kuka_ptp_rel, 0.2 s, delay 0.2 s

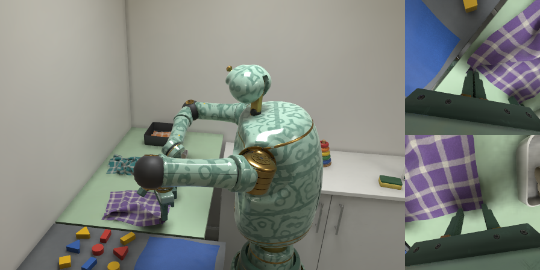R joints 98 23 -104 113 -128 93 63, 419 -57 19, 0 0 -100, 1 -100 0, 41. L joints 117 31 -121 122 -113 75 96, 410 123 43, -1 0 -100, 48 -88 0, 2. Torso joints 229. Base. Camera 128 1188 857, 13 -91 -40, -99 -15 3

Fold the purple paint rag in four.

R: PTP_REL {A1 -0.55, A2 -0.24, A3 -0.29, A4 -0.55, A5 -0.38, A6 -0.43, A7 0.04}
L: GRIP(1.8)
